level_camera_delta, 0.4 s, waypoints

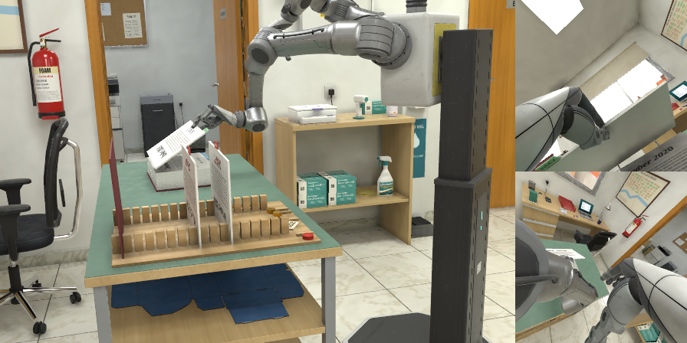R 54 50 2036, 0 100 0, -81 0 58, 104, tips 9 -10 133, 25 112 135, 7 113 135, -11 113 131. L -237 291 2016, -83 51 -24, 49 86 14, 0, tips 17 -43 134, 18 -57 135, 7 -49 68, -11 -46 60. Base. Camera 1333, -1 23 97, 100 3 0

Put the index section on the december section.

R500499501500500500500 L523554511497500511500t505466482i508533480m500500500r500501501 B500500500
